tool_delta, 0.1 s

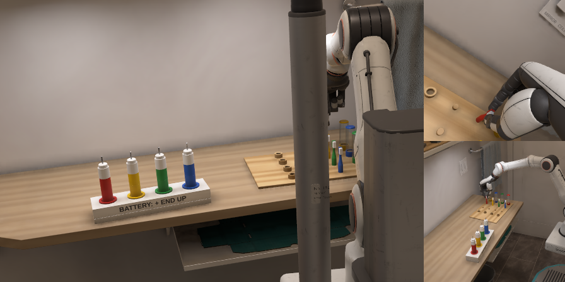R 288 552 1719, 0 100 -1, -9 1 100, 0, tips 21 53 176, 23 81 177, 9 61 100, -14 57 89, -30 56 80. Camera 639, -3 31 95, 100 8 0

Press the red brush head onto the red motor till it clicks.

R507497475500500500501t502513496i502488495m500500496r500501496l501500497
